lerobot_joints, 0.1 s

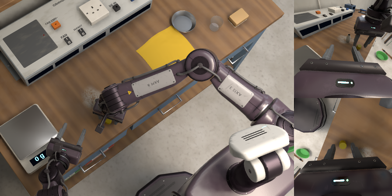R joints 95 -9 -122 68 -59 15 -133, 497 79 30, 3 1 -100, 83 56 3, 50. L joints 77 75 -120 103 12 23 -114, 520 212 91, 53 -77 -36, -82 -57 0, 58. Torso joints 723. Camera 127 390 1545, 21 -29 -93, -62 -78 10
{"right_j1.pos": 95.3, "right_j2.pos": -9.5, "right_j3.pos": -122.3, "right_j4.pos": 67.8, "right_j5.pos": -59.4, "right_j6.pos": 15.0, "right_j7.pos": -133.3, "right_grip.pos": 45, "left_j1.pos": 77.1, "left_j2.pos": 74.6, "left_j3.pos": -120.2, "left_j4.pos": 102.7, "left_j5.pos": 12.3, "left_j6.pos": 22.9, "left_j7.pos": -113.9, "left_grip.pos": 53, "t1.pos": 723.3}

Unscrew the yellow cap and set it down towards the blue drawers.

{"right_j1.pos": 99.6, "right_j2.pos": -3.1, "right_j3.pos": -119.0, "right_j4.pos": 79.5, "right_j5.pos": -57.2, "right_j6.pos": 7.3, "right_j7.pos": -129.0, "right_grip.pos": 45, "left_j1.pos": 77.2, "left_j2.pos": 74.6, "left_j3.pos": -120.2, "left_j4.pos": 102.8, "left_j5.pos": 12.2, "left_j6.pos": 22.9, "left_j7.pos": -113.9, "left_grip.pos": 53, "t1.pos": 723.4}
